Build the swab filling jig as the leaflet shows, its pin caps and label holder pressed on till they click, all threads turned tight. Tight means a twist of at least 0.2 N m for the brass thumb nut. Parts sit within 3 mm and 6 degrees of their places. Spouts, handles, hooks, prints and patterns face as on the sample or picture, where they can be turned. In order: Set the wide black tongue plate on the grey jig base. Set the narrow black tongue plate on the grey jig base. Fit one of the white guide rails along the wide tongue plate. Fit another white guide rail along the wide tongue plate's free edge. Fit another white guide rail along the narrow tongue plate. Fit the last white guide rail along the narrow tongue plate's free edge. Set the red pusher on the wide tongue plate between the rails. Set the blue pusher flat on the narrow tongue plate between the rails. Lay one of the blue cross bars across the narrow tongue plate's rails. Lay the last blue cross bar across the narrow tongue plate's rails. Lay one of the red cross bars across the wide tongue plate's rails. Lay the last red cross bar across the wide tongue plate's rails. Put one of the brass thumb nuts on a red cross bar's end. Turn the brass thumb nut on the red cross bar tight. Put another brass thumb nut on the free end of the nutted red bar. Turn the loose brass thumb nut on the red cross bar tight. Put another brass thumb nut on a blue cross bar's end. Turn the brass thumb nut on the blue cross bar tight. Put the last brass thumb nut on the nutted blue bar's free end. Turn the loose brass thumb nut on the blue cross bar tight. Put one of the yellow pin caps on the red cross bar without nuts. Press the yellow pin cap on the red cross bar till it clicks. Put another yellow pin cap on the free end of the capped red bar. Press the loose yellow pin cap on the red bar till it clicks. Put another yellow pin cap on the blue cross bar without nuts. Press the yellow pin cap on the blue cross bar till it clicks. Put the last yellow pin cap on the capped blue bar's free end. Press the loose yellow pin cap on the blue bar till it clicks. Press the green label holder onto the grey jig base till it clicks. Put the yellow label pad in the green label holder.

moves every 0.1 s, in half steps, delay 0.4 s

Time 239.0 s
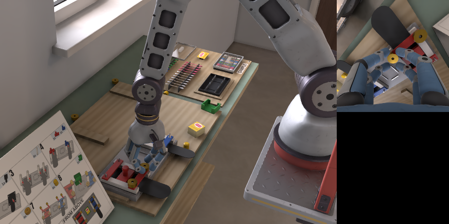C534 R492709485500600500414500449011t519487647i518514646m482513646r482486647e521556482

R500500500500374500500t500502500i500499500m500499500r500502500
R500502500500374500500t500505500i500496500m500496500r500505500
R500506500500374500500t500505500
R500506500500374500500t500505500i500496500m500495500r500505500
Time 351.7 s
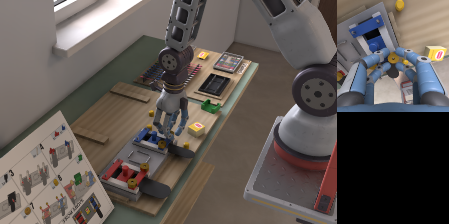C534 R510709524500600500561500579010t519486646i518513647m482513647r482487647e532555511

R500500500500374500500
R500500500500376500500
R500500500500376500500
R500500500500374500500
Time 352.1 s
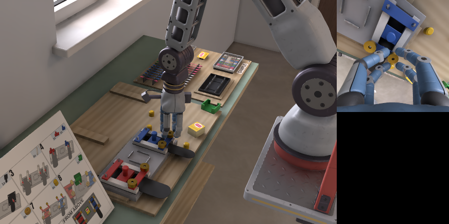C534 R510710524500600500477500597010t519486646i518513647m482513647r482487647e532555511

R500500500500374500500
R500500500501374498500
R500500500501374498500
R500500500500374500500
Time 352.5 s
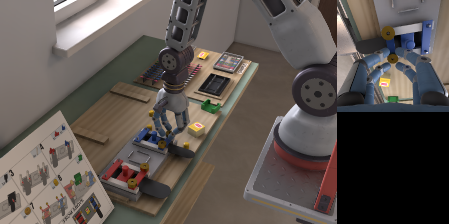C534 R510710524500600500410500543010t519486646i518513647m482513647r482487647e532555511

R500500500500374500500
R500500500500374500500
R500500500500374500500t500501500i500498500m500498500r500502500
R500502500500376500500t500504500i500495500m500495500r500505500
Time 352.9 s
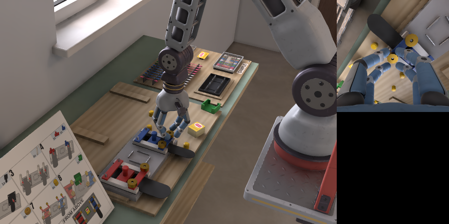C534 R510709524501600500410501457010t519486646i518513647m482513647r482487647e532555511

R500504500500374500500i500495500r500505500
R500506500500374500500t500504500i500494500m500495500r500505500
R500506500500382500500t500504500i500495500m500495500r500505500
R500504500500424500500t500504500m500495500
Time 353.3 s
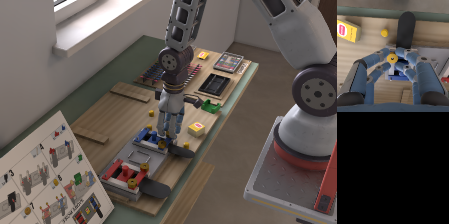C534 R510710524500600500477500403010t519486646i518513647m482513647r482487647e532555511

Rt500504500i500499499
Rt500504498i500490496m500492496r500509496
R500502500500500500500t500509496i500482492m500484492r500517492
Rt499513493i500476488m500478488r500523488
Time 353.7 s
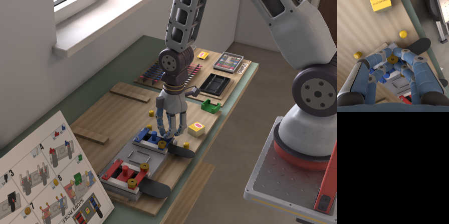C534 R510710524500600500560500420000t519492646i518508647m482508647r482493647e531556511

R500500500500508500500t499515492i500475486m500476486r500525486
R498500499500546500500i500477487m500477487r500523487
R498500499500588500500r500523487
R500500500500610500500i500477487m500476487
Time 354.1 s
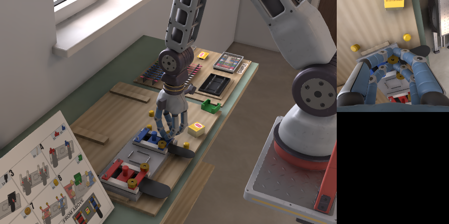C534 R510711524500600500570500429000t519494646i518506647m482506647r482494647e531556511

R500500500500616500500t500517491i500474484m500473484r500526484
R500500500500618500500t500519490i500471482m500471482r500529482
R498500499500618500500t500521488i500468479m500468479r500532479
R500500500500618500500
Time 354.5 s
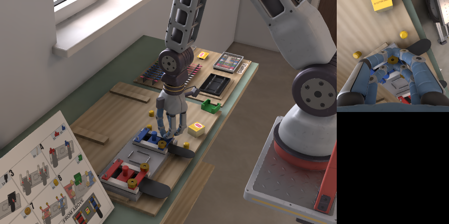C534 R510711524500600500545500411000t519494646i518504647m482506647r482496647e531556511

R500500500500616500500i500469479r500531479
R500500500500616500500
R500500500500616500500
R500500500500618500500
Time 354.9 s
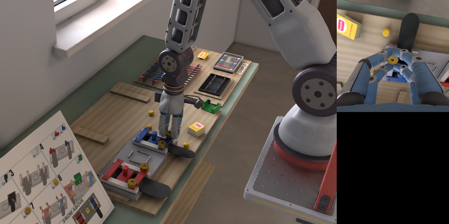C534 R510711524500600500465500406000t519494646i518504647m482506646r482496647e531556511

R500500500500618500500
R500500500500618500500
R501500498499616502500
R501498498499616502500
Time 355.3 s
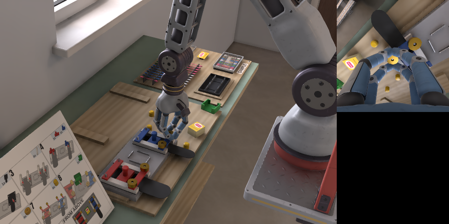C534 R510711524500600500407500462000t519494646i518504646m482506646r482496646e531556511

R500498500500616500500
R500500500500618500500
R500500500500618500500
R498498499500618500500
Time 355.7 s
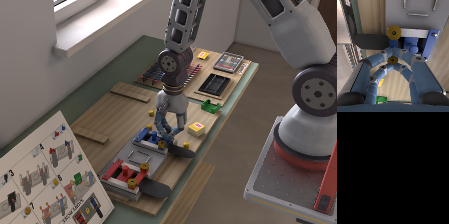C534 R510711524500600500410500543000t519494646i518504646m482506646r482496646e531556511

R498500499500616500500
R498500499500616500500
R500498500500616500500
R498498499500618500500
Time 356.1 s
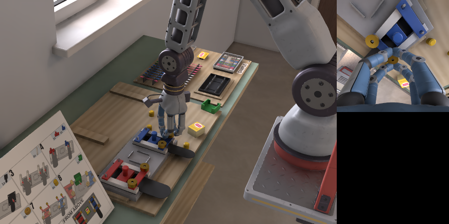C534 R510711525500600500471500596000t519494646i518504646m482506646r482496646e531556511

R498500499500618500500
R498500499500616500500
R500500500502608501500
R500500500502572501500t499518489i500472482m500471482r500528482
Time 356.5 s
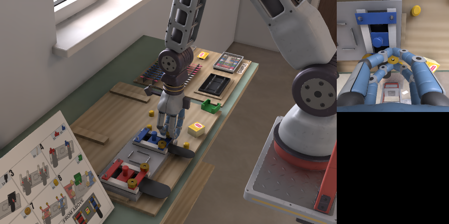C534 R510711524500600500550500586000t519494646i518504647m482506646r482496646e531556511

Rt500515492i500477487m500477487r500523487
hold
Rt500516492i500475486m500475486r500524486
Rt500517491i500474484m500474484r500525484
